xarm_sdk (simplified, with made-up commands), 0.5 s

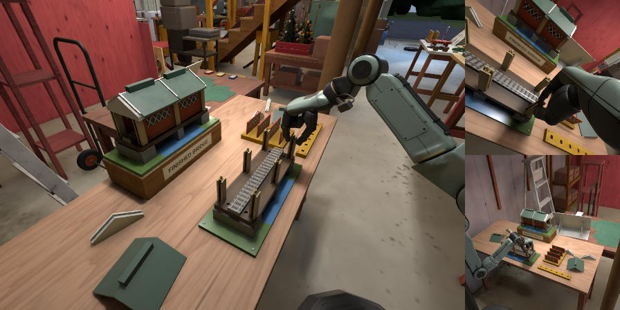R 464 230 146, 4 1 -100, 69 72 4, 7, tips 22 38 148, 23 73 150, 8 54 76, -13 52 68. Base. Camera -82 532 508, 79 -15 -59, -17 -98 2
arm.set_servo_cartesian([463.6, 230.3, 145.8, 178.0, 1.5, 136.4])
arm.set_gripper_position(49)
arm.move_thumb(21.8, 38.0, 148.4)
arm.move_index(23.2, 73.1, 150.2)
arm.move_middle(8.1, 54.4, 76.0)
arm.move_ring(-13.3, 51.6, 68.0)
base.move(0.0, 0.0, 0.0)

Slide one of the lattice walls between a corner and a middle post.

arm.set_servo_cartesian([463.7, 230.4, 156.2, 177.9, 1.6, 136.4])
arm.set_gripper_position(115)
arm.move_thumb(19.8, 32.0, 148.4)
arm.move_index(20.8, 79.5, 149.7)
arm.move_middle(8.1, 53.9, 85.7)
arm.move_ring(-13.2, 49.0, 78.0)
base.move(0.2, 0.0, 0.0)
